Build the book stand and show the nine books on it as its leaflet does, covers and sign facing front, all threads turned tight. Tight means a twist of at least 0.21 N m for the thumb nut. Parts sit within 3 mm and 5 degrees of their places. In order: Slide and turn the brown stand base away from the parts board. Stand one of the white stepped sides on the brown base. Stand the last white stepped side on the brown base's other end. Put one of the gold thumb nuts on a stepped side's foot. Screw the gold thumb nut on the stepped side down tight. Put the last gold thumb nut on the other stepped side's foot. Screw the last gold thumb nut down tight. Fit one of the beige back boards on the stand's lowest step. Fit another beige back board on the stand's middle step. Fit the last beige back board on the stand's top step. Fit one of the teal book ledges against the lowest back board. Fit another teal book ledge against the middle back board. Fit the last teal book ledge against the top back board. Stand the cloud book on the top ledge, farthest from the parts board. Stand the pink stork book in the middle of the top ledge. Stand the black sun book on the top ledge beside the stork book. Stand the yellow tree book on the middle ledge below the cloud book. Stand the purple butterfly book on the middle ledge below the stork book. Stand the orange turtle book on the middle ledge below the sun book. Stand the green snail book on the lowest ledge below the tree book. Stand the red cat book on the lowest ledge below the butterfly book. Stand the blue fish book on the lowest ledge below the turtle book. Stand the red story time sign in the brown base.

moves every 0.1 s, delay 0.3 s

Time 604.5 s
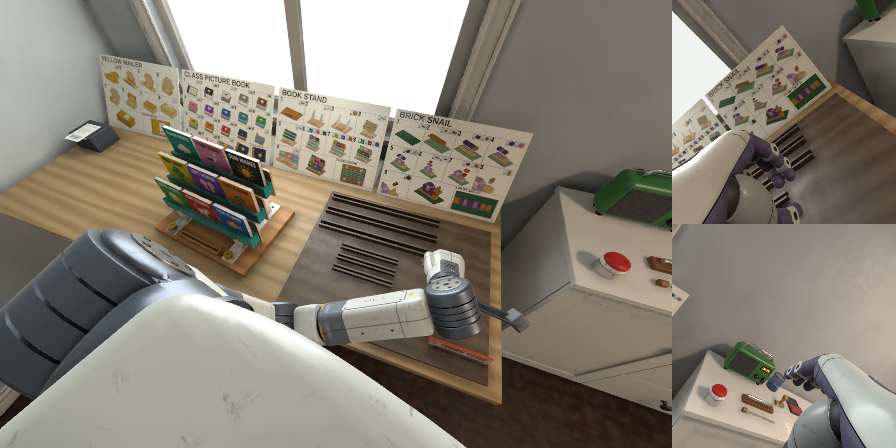C552 R651593267531585543549447569096t515488623i521606624m504606625r487607622l472604602e607582150 L562643320506598518467519407023t515472624i524435626m506434625r490460566l479461559e472632292 E537552

L521535461e521491512
L515541471e518491514
L509540482e513492515
L504533491e509494513
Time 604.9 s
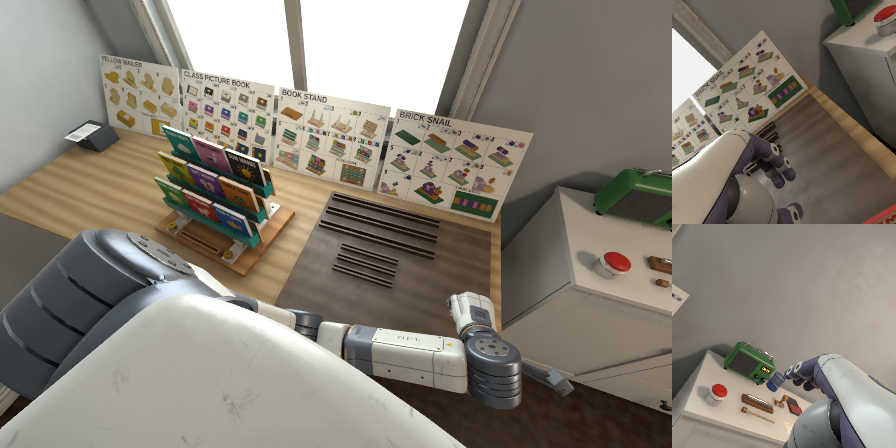C552 R651593267531585543549447569096t515488623i521606624m504606625r487607622l472604602e607582150 L574652301506598518468519407023t515472624i524435626m506434625r490460566l479461559e483631288 E537552

L501521497e505496509
Le502498505
L500502500
hold
